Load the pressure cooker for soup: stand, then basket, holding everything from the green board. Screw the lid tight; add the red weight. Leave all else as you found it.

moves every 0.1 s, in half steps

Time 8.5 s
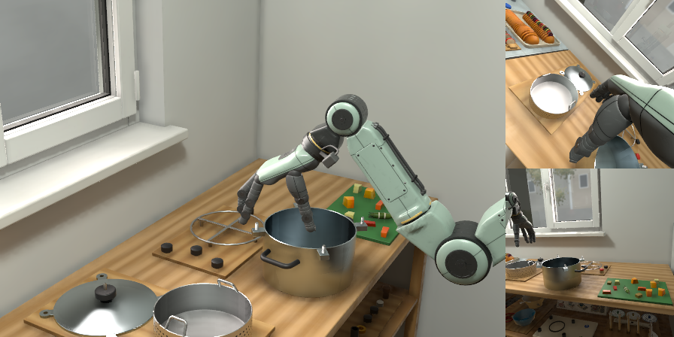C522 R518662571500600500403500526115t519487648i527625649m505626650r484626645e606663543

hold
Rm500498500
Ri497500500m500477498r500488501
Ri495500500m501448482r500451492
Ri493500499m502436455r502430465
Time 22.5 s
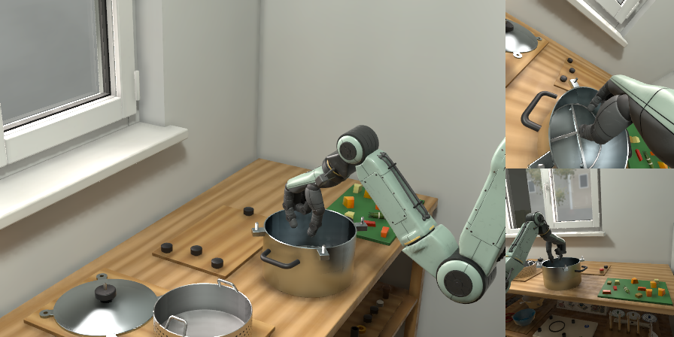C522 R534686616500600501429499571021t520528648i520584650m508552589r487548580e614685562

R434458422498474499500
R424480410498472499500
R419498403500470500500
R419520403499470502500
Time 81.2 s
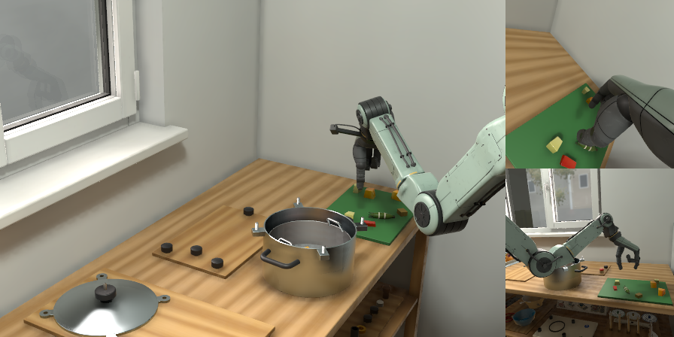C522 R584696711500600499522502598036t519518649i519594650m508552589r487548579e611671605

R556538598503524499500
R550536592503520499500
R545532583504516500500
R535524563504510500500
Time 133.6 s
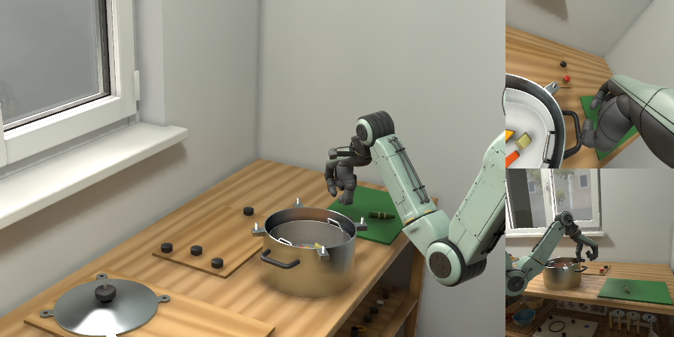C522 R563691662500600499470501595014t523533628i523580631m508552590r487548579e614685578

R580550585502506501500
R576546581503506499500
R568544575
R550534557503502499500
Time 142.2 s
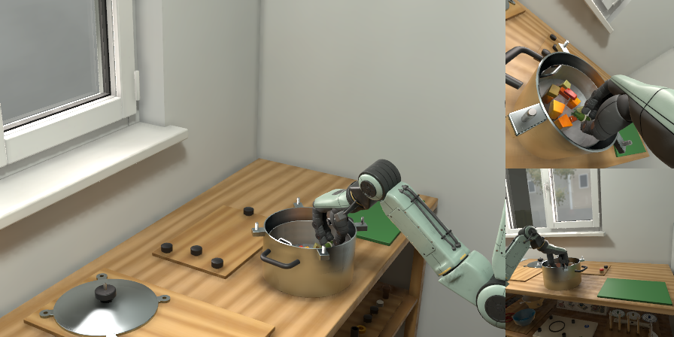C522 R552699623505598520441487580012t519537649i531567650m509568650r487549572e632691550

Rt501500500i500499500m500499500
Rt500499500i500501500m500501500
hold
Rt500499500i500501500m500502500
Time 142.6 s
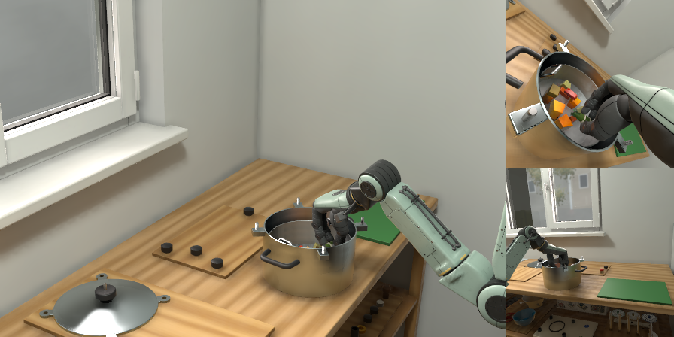C522 R552700623505598520441487580015t519535649i531569651m509569650r487549572e632691549

R500494500i500502500m500502500
R500474500t500496500i500505500m500505500
R497452501t500493500i500511500m500510500r500499504
R484436496500496500500t500491500i500513500m500512500r500499505
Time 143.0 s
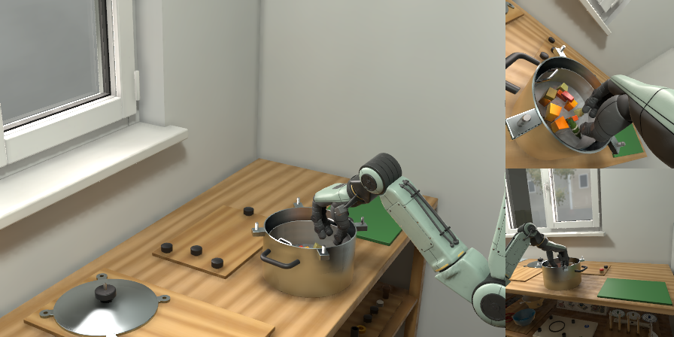C522 R552694623505598520441487580024t519531649i531574651m509574650r487549573e629691551

R463432488498494499500t501491500i500513500m500513500r500499506
R430440478496490500500t501490500i500511500m500512500
R400452467496488500500t501489500i500511500m500511500
R383468461494486499500t500489500i500511500m499511500r500500501
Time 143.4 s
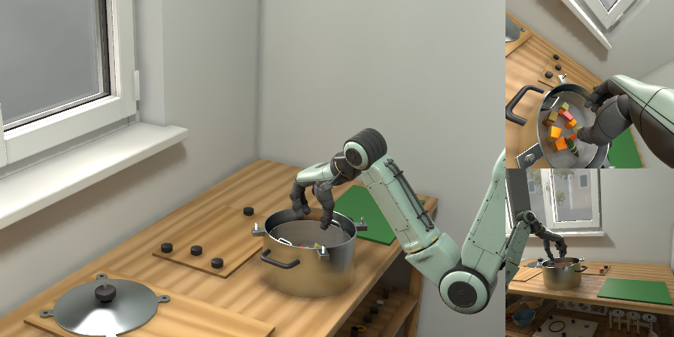C522 R538681619504598519436488576052t520519649i531590651m509590650r487548579e612689560

R377480460493482501500t500492499i500509499m499508499
R377486460493480501500
R377488460494480504500t500499500m500502500
R377488460494480504500t500502500
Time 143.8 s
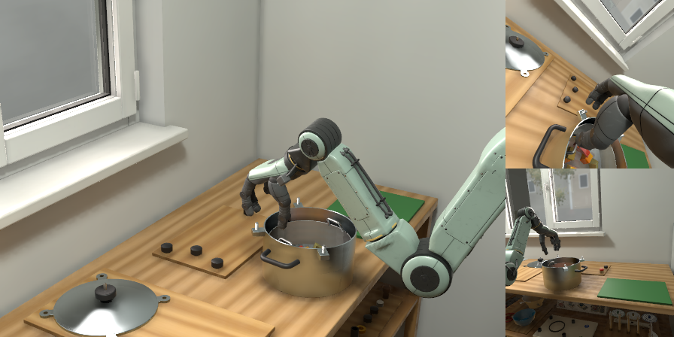C522 R511677610502599514426492566068t519512648i531599650m508598649r487548579e593682563

R377490460492478503500
R378490463492478503500
R379490461492478503500
R377488460492478503500
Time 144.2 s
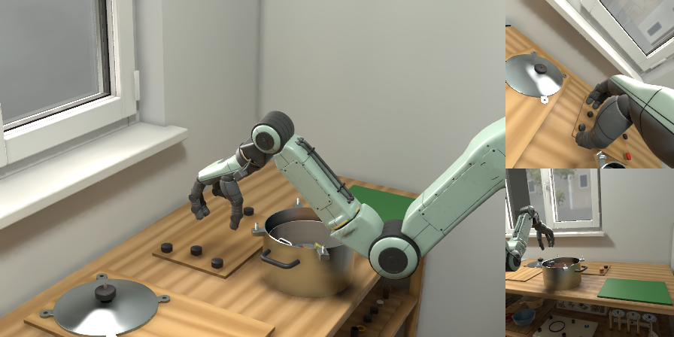C522 R483675600500600509416496554066t519513648i531599650m508599650r487548579e576672565

R378490463493480501500
R380490462495480502500
R386490465494482504500
R397494468494486504500
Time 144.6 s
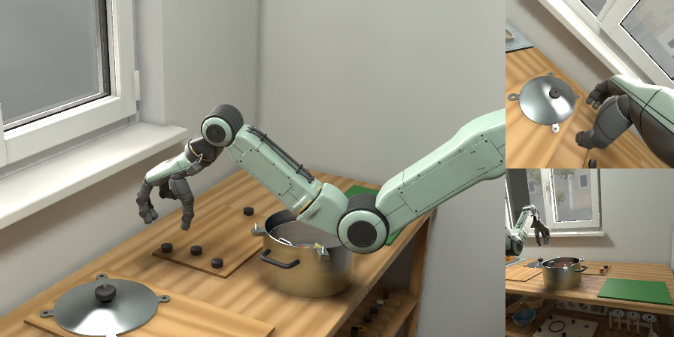C522 R457672591501600504409499541066t519514648i531599650m508599650r487548579e559658565

R407496471496488503500
R414498474496490503500
R422504476496492503500
R429510480498494504500
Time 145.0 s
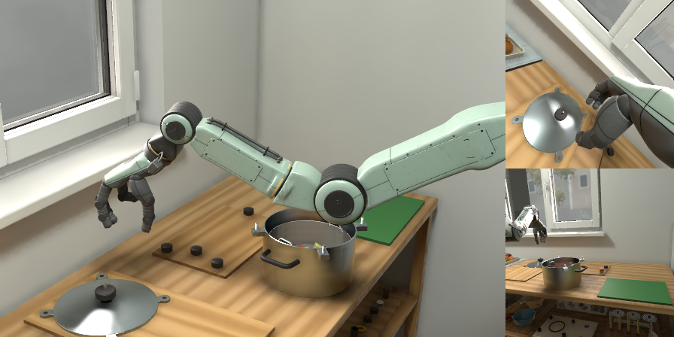C522 R438672585501600501406501533066t519514648i531599650m508599650r487548579e547642564

R445514485498494504500
R464518491
R482518495
R493512501
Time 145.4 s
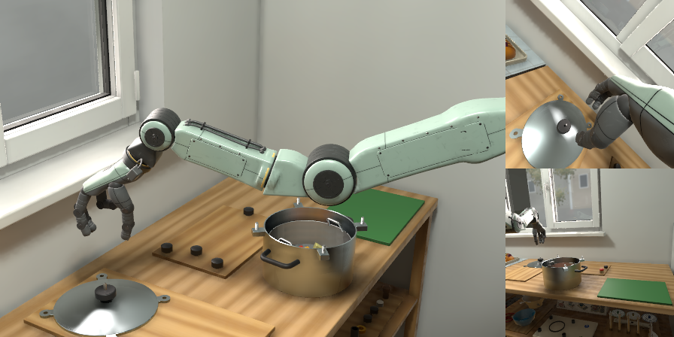C522 R429675582501600500405501531066t519514648i531599650m508599650r487548579e542633564

hold
hold
R502500501
hold
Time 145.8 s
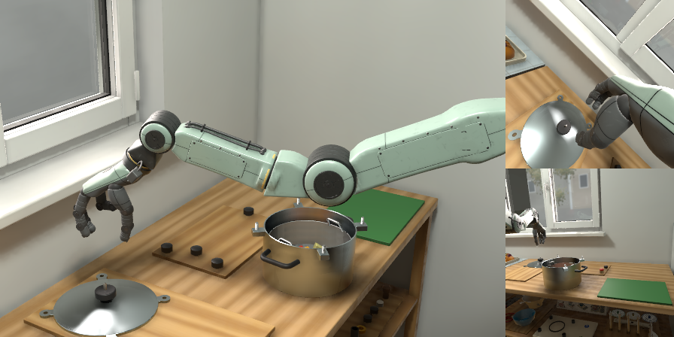C522 R429675582500600500405500531066t519514648i531599650m508599650r487548579e542634564

hold
R500504500
R500516500e499514502
R500532500e499530502
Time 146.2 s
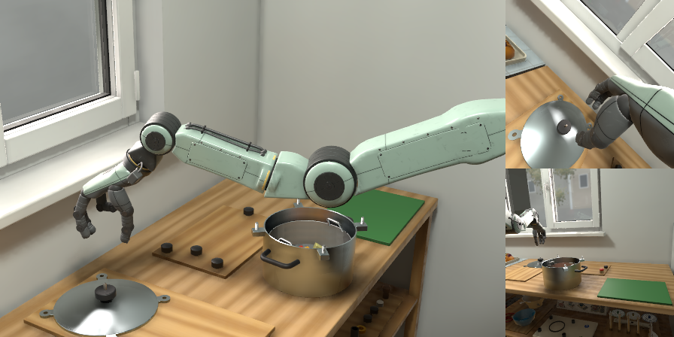C522 R429677582500600500405500531066t519514648i531599650m508599650r487548579e542635564

R500544500e500540500
R500546500e500540500
R500542500e500538500
R500538500e499538502
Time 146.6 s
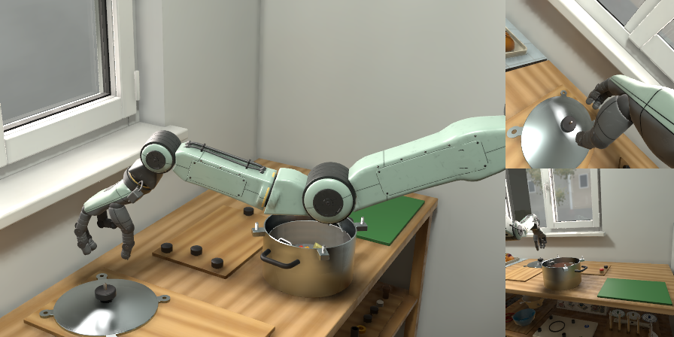C522 R429687582500600500405500531066t519514648i531599650m508599650r487548579e543644564

R500538500e499538502
R500536500e499538502
R502536501e499538502
R502530501e499536502
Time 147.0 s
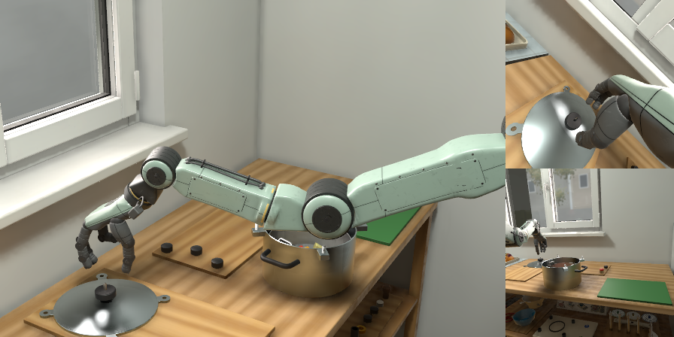C522 R429695582500600500405500531066t519514648i531599650m508599650r487548579e543652564

R500520500e497530501
hold
hold
hold
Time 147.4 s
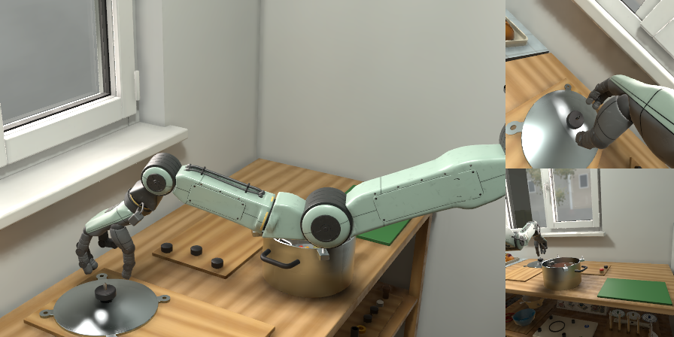C522 R428698582500600500405500531066t519514648i531599650m508599650r487548579e542656564

hold
hold
R492524494t500504500i500496500m500497500
R487544487t500505500i500495500m500495500
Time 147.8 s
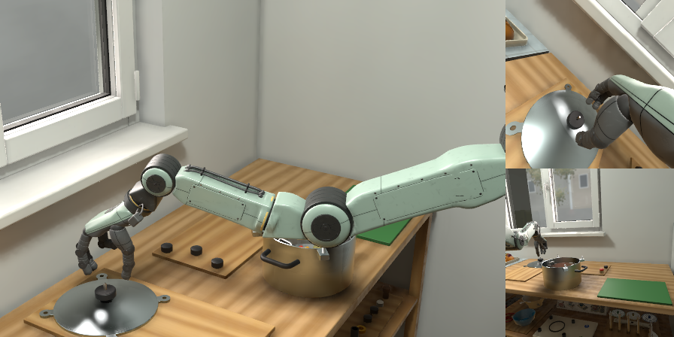C522 R428700582500600500405500531065t520514648i531598650m508598650r487548579e542655564

R488550487t500505500i500495500m500495500
R495546497t500504500i500495500m500495500
R499530502t500504500i500495500m500495500
R499512502i500496500m500495500
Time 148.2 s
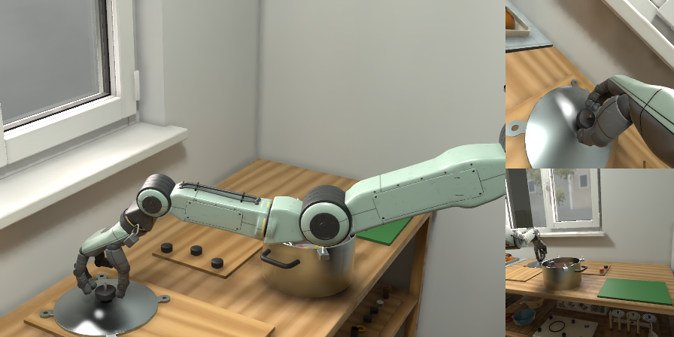C522 R426709580500600500405500531052t520520649i531591650m508591650r487548579e541655563

R500504500t500504500i500496500m500495500
Rt500504500i500496500m500495500
Rt500504500i500496500m500495500
Rt500504500i500496500m500495500
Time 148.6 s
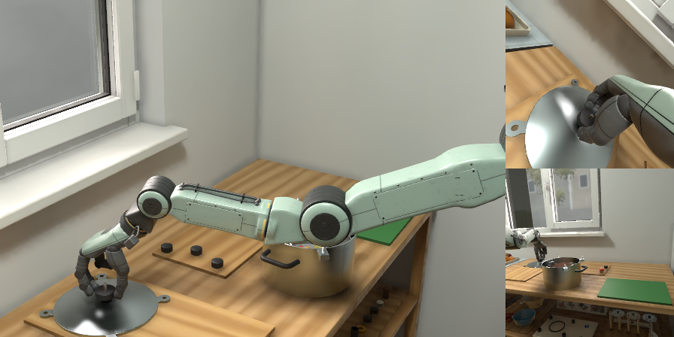C522 R426710580500600500405500531043t520524649i531586650m508585650r487548579e541655563

Rt500499500i500496500m500495500
Ri500496500m500495500
Ri500496500m500500499
Ri500496500
Rt500507499i499499500m500496499
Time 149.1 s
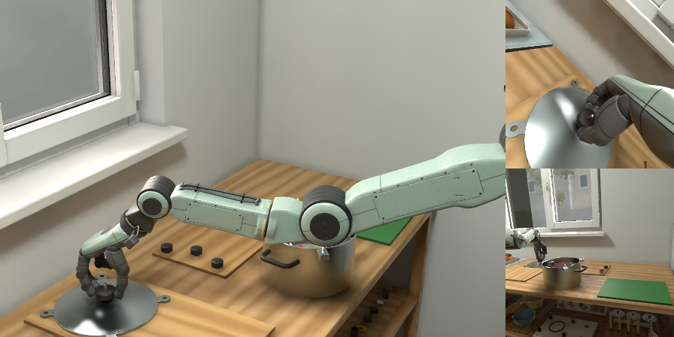C522 R426710580500600500405500531041t520522649i531581650m508582649r487548579e541655563

Rt501519497i499494499m500490498r500501497
Rt501520496i499493498m500490497r500500496
Rt501521495i499491497m500490496
R500500500t501522495i499490497m500489496r500500497
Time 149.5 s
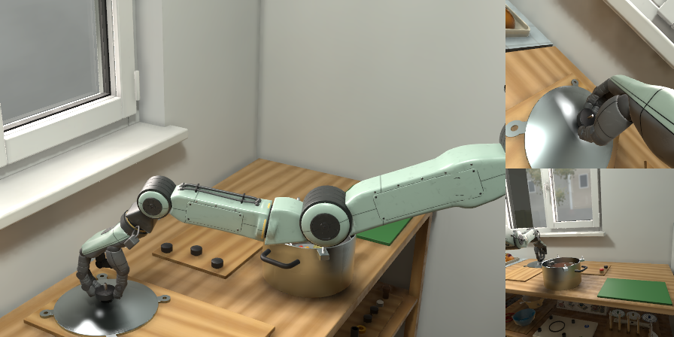C522 R426710580500600500405500531037t520525648i531581650m508580650r487548575e542655563

R500492500r500500497e499492502
R500480500i499491498r500500497e499480502
R500464500t502523495i498490498m499488496r500501497e499466502
R500446500t502527493i498489497m499486495r500501497e499456502
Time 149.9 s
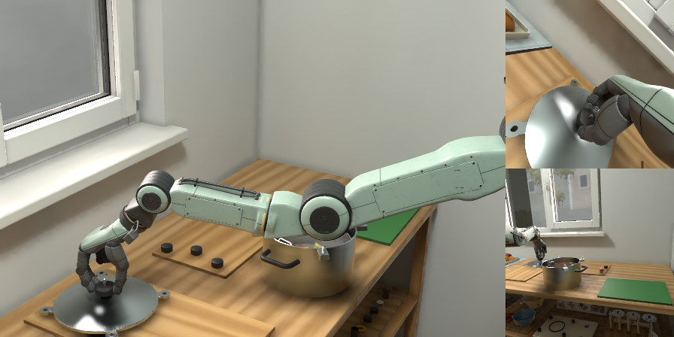C522 R426706580500600500405500531036t520526649i531581650m508581650r487549572e542651563

R502432501t502529492i498487496m499485494r500501497e497452501
R502432501t502531492i498486496m499484494r500501497e497452501
R500442500e497452501
R501450498r500501498e497454501
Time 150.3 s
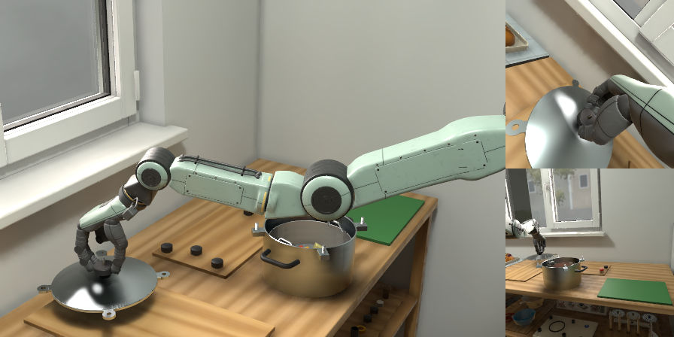C522 R426693580500600500405500531036t520526649i530581650m507580650r487550568e542641563

R501452498e499454502
R503450499500498500500e499454502
R502448501e499454502
R502452501e499456502
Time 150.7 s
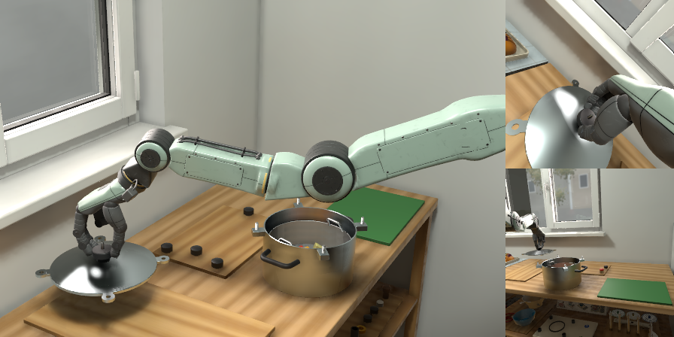C522 R426683580500600500405500530036t520526649i530581650m507580650r487551567e541631563

R502452501e500456500
R503452499e500456500
R501452498e498454499
R501460498e498456499
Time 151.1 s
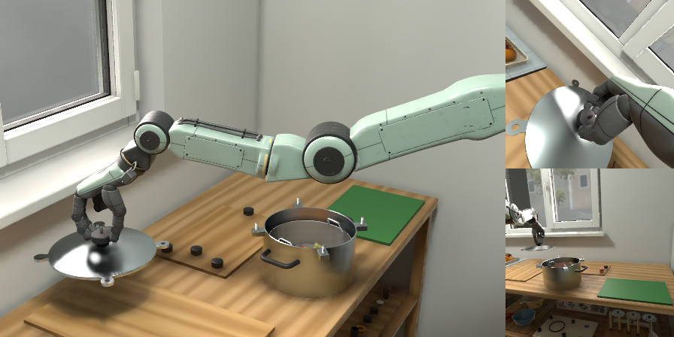C522 R426674580500600500405500530036t520526649i530581650m507580650r487551567e542621563

R502470501e500466500
hold
hold
hold
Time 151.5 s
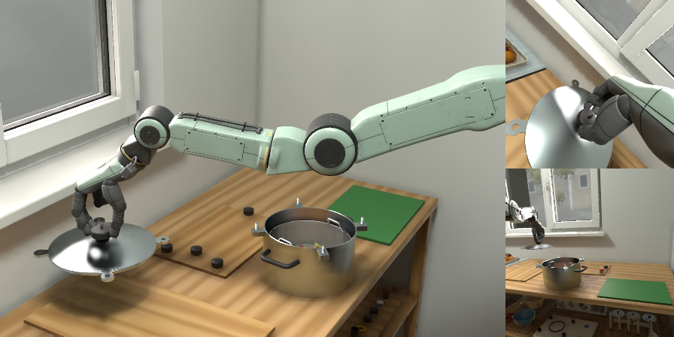C522 R426673580500600500405500530036t520526649i530581650m507580650r487551567e542617563

hold
hold
R521490506
R541490516500502500500
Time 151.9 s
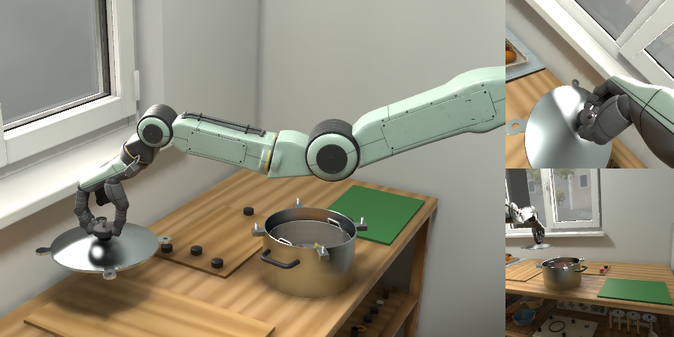C522 R429672581500600500405500530036t520526649i530581650m507581650r487551567e543620563

R558492523t501530491m500483493r500501500
R564490524
R569490524
R578488528500502500500
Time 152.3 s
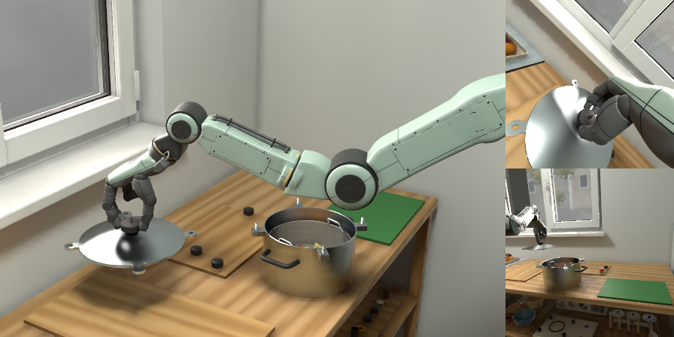C522 R443671587499600500405499531036t520526649i530581650m507581650r487552567e553636565

R588488534
R597490538499502497500
R604490539499504497500
R605490540499504497500
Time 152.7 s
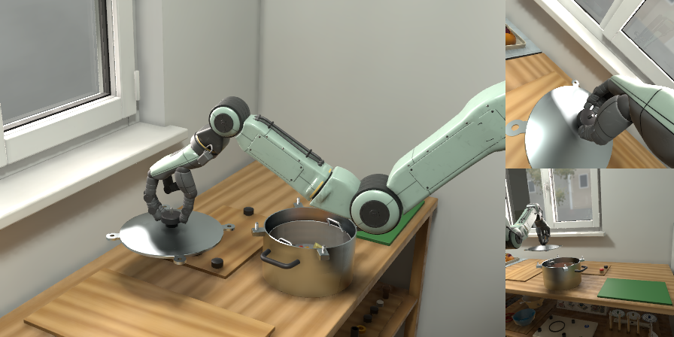C522 R464670595499600500406499534036t520526649i530581650m507580650r487552567e567650567

R605490540
R604490539499504497500
R605490540
R605490540499504497500
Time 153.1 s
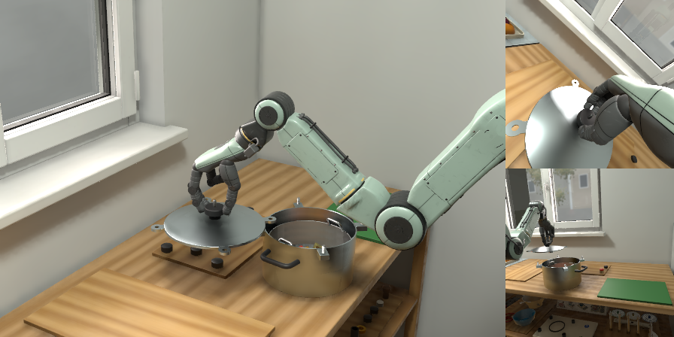C522 R487669604499600500407499536036t519526649i530581650m507581650r487552567e581660570

R604490542
R604490542499502497500
R605490540501504498500
R605492540
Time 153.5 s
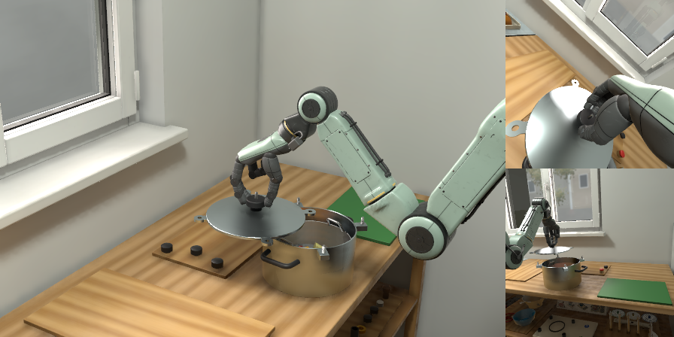C522 R510668613499600500408499539036t519526649i530581650m507581650r487552567e595666571

R605492540499502497500
R603492541499504497500
R599494539
R583500531
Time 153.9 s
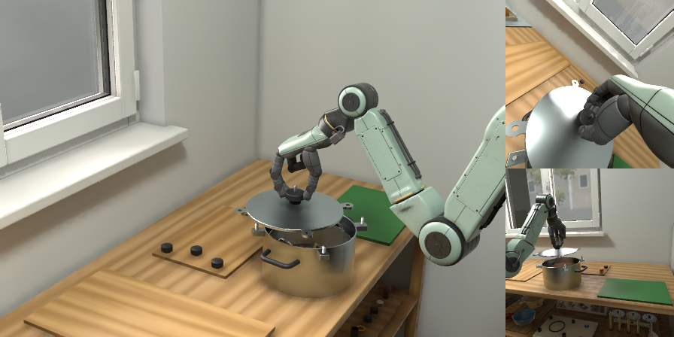C522 R532667621499600500409499540036t519526649i530581650m507581650r487552567e607670572

R564508524
R539516515499502497500
R521520508
R510514503
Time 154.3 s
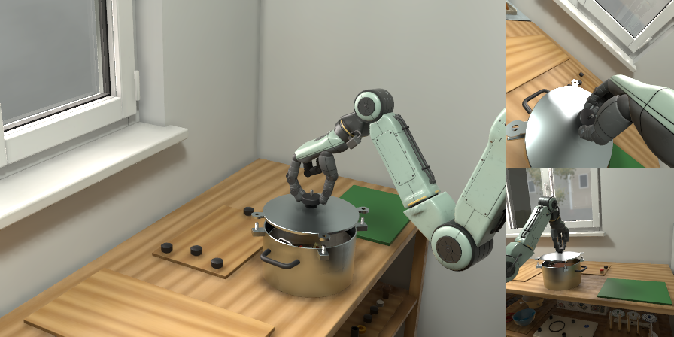C522 R540671624500600500409500541036t519526649i530581650m507581650r487552567e613672570

R504502502501500498500
hold
hold
hold
R501498498
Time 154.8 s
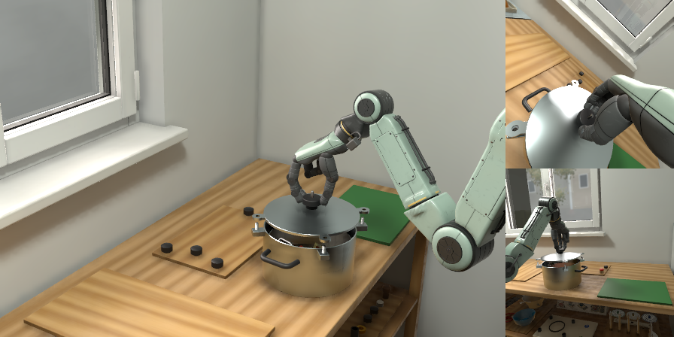C522 R540672624500600500409500541036t519526649i530581650m507581650r487552567e613672570

R499502497
R499506497
R501506498
R500506500
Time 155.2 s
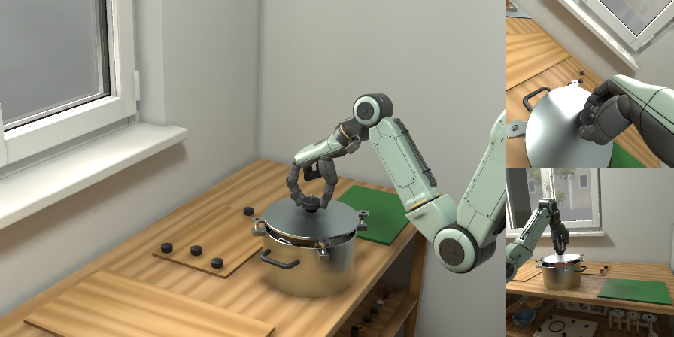C522 R540674624500600500409500541036t519526649i530581650m507581650r487552567e614672569

R500506500
R503506499
R503504499
R500504500
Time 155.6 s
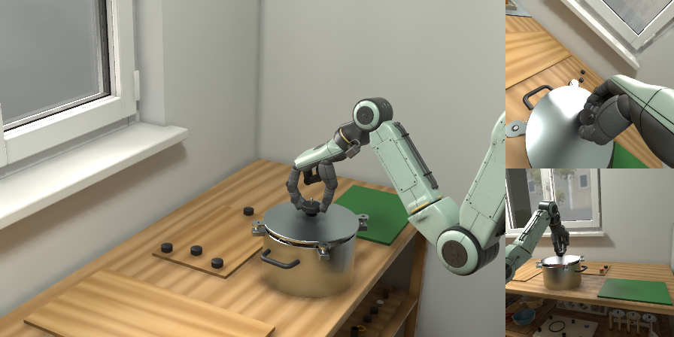C522 R540676624500600500409500541036t519526649i530581650m507581650r487552567e615673568

R500506500
R501506498
R501506498
R500506500
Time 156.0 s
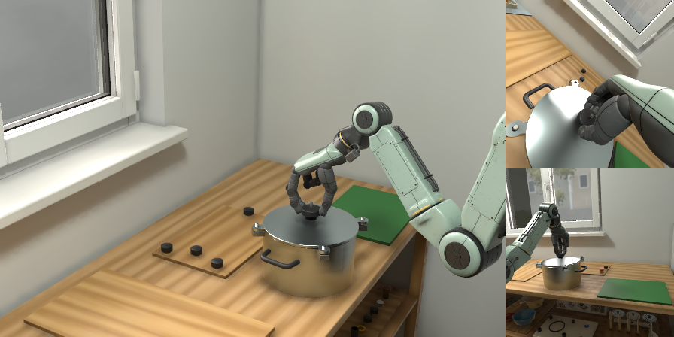C522 R540679624500600500409500541036t519526649i530581650m507581650r487552567e616673566

R500502500
hold
hold
R502500501t500517496i499492498m500490496
R503500499500500500500t500502500i500499500m500499500
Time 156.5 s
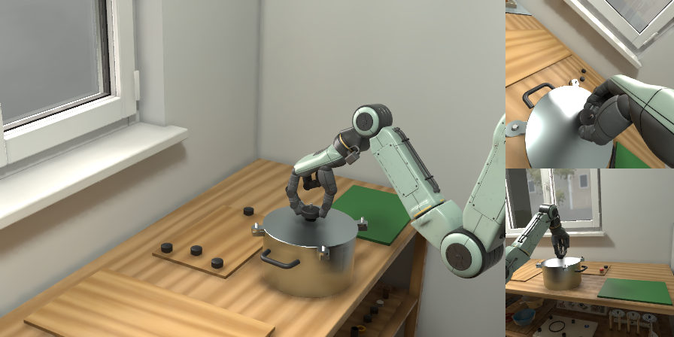C522 R540679624500600500409500541036t519526649i530581650m507581650r487552567e617673566

Rt500499500i500501500m500501500
R500500500
R500500500i500501500m500501500
Rt500500499i500501500
R500498500t500496500i500505500m500505500
R500494500t500494500i500508500m500511499r500498505
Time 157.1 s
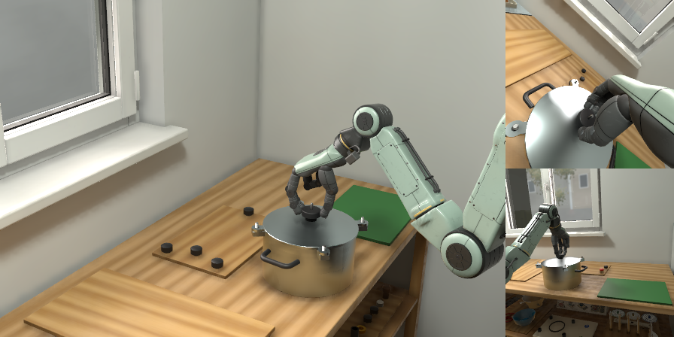C522 R540679624500600500409500541042t519523648i531584650m507584650r487552567e617673566

R500472500t500492500i500510500m501512499r500499506
R497450501500498500500t500496500m501508500r500499506
R489438504t500499500i500504500m501503500r500499507
R476438508500496500500
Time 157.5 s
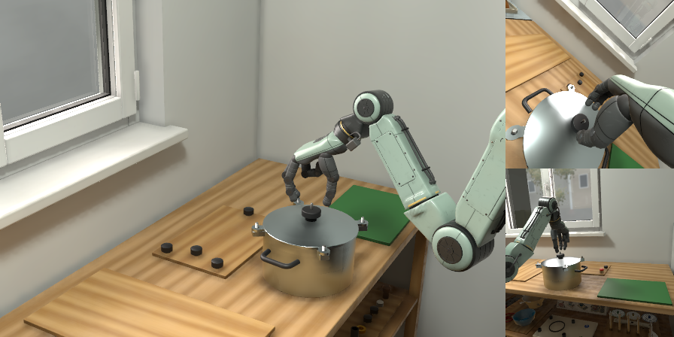C522 R539670624500600500409499540059t519516649i531594650m508595650r487550575e612671571

R453460514499494502500r500499505
R431488521499494502500t500501500
R412520527502492501500
R401544531501490503500
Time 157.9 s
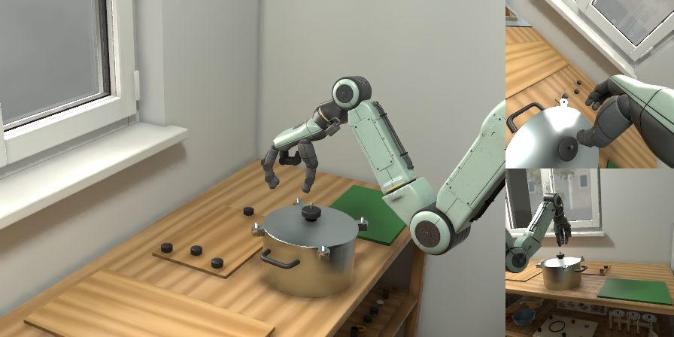C522 R525667629499600500407499536058t519517649i531594650m508595650r487549580e602666579

R399560532501490503500
R401566531503488504500
R404566530502488505500
R407566529502490505500
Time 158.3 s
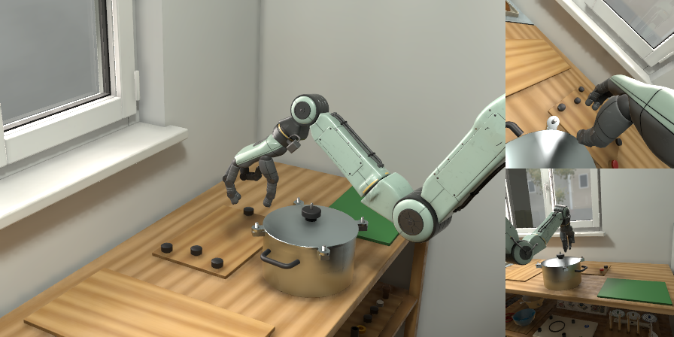C522 R502680636499600500404499527058t519518649i531594650m508595650r487549580e593661583

R415562526502490505500
R420560525504492506500
R427558524504492506500
R435556521503494504500
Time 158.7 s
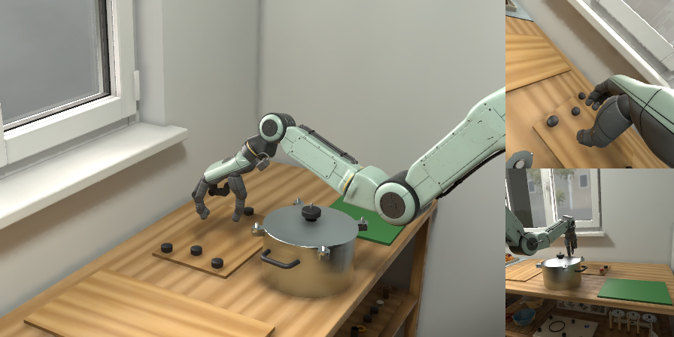C522 R484693641497600500402497520058t519518649i531594650m508595650r487549580e583654588

R444554518501496503500
R460548513
R478540507503498504500
R492524503
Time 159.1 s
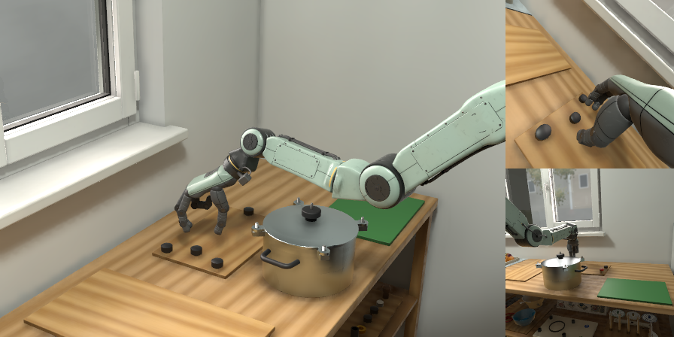C522 R475704644496600500402496517058t519518649i531594650m508595650r487549580e577647592

hold
hold
hold
R489524490t500501500i500499500m500499500
